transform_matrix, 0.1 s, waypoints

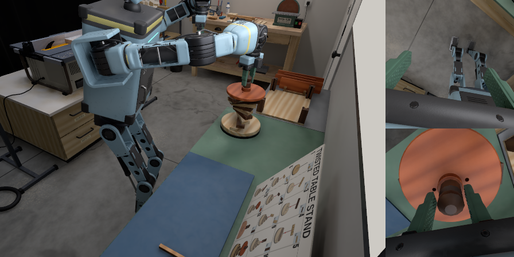R 549 -23 249, 0 0 -100, 61 79 0, 43. L 305 238 351, 1 0 -100, 0 -100 0, 110. Base. Camera 422 -1058 687, -9 82 -57, 99 13 3
right matrix: -0.789 0.614 -0.002 0.549 0.614 0.789 0.004 -0.023 0.004 0.002 -1.000 0.249; gripper: 0.043
left matrix: 1.000 0.001 0.006 0.305 0.001 -1.000 0.002 0.238 0.006 -0.002 -1.000 0.351; gripper: 0.110
base: 0.000 0.000 0.000

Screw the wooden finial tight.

right matrix: -0.981 0.192 0.001 0.548 0.192 0.981 0.002 -0.023 0.000 0.002 -1.000 0.249
left matrix: 1.000 0.001 0.000 0.305 0.001 -1.000 0.000 0.237 0.000 0.000 -1.000 0.352
